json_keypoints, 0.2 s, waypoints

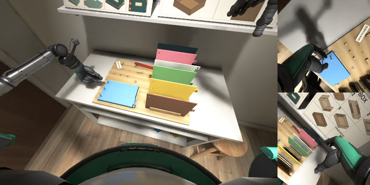R 413 -268 412, 0 0 -100, 100 0 0, 96, tips 15 -12 123, 21 106 124, 4 106 125, -13 107 122, -28 104 102. L 493 242 81, -10 -84 -53, -18 -51 84, 16, tips 15 -32 124, 24 -63 125, 6 -63 125, -10 -41 62, -22 -40 55. Base. Head 1 52. Camera 103 2 525, 55 1 -83, 2 -100 0
{"right": {"points": [413.0, -268.4, 532.4, 354.7, -268.5, 412.6, 470.7, -268.5, 412.3], "thumb": [15.0, -12.0, 123.1], "index": [21.1, 105.6, 124.2], "middle": [4.0, 106.3, 125.3], "ring": [-12.5, 106.7, 121.6], "little": [-28.1, 104.4, 102.2]}, "left": {"points": [505.3, 343.3, 144.5, 489.5, 233.1, 96.3, 496.1, 251.2, 66.1], "thumb": [14.8, -32.0, 124.0], "index": [23.9, -62.7, 125.4], "middle": [5.8, -62.9, 125.5], "ring": [-9.8, -40.8, 61.8], "little": [-21.8, -40.0, 55.2]}, "base": [0.0, 0.0, 0.000], "head": [0.024, 0.915]}

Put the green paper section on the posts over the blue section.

{"right": {"points": [412.8, -267.7, 532.5, 354.8, -267.7, 412.5, 470.8, -267.7, 412.4]}, "left": {"points": [500.6, 330.7, 158.3, 486.1, 216.5, 119.8, 502.0, 230.3, 90.2], "thumb": [15.3, -31.3, 124.3], "index": [23.6, -63.6, 125.4], "middle": [5.7, -63.4, 125.3], "ring": [-9.8, -40.7, 65.0], "little": [-20.6, -38.4, 58.8]}, "base": [0.1, 0.1, 0.001], "head": [0.025, 0.914]}
